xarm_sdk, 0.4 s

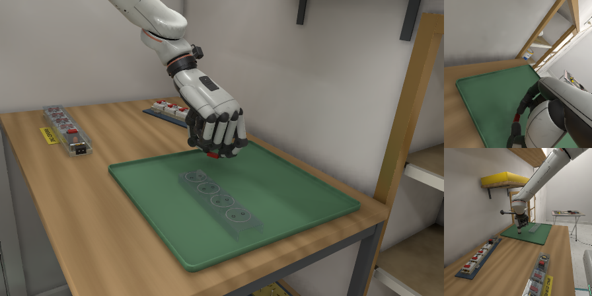R 614 -117 27, -1 0 -100, 46 -89 -1, 9, tips 25 44 155, 25 87 157, 9 62 91, -14 59 81, -31 59 73. Camera 207 -762 365, 51 77 -38, 85 -53 8
arm.set_servo_cartesian([614.1, -117.5, 27.3, -179.4, 0.5, 27.5])
arm.set_gripper_position(56)
arm.move_thumb(24.7, 44.5, 154.8)
arm.move_index(25.2, 87.5, 156.8)
arm.move_middle(9.1, 61.9, 90.8)
arm.move_ring(-13.7, 58.8, 80.8)
arm.move_little(-30.9, 59.1, 72.8)

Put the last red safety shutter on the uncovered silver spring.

arm.set_servo_cartesian([614.7, -117.2, 45.3, -179.4, 0.6, 27.5])
arm.set_gripper_position(0)
arm.move_thumb(25.4, 51.0, 152.4)
arm.move_index(26.1, 81.3, 154.3)
arm.move_middle(9.1, 63.3, 89.3)
arm.move_ring(-14.8, 60.7, 79.4)
arm.move_little(-30.4, 59.1, 72.4)
